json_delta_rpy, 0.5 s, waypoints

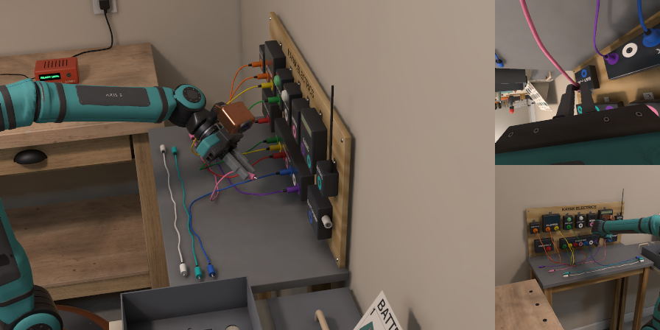R 618 130 134, 67 -48 -56, 58 82 -1, 13. Camera 698 -1391 1088, -4 85 -52, 100 3 -3

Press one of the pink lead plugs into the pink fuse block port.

{"arm": {"position": {"x": 27.4, "y": 133.6, "z": -51.2}, "rotation": {"roll": -0.1, "pitch": -0.9, "yaw": 43.8}, "grip": 0.00}}
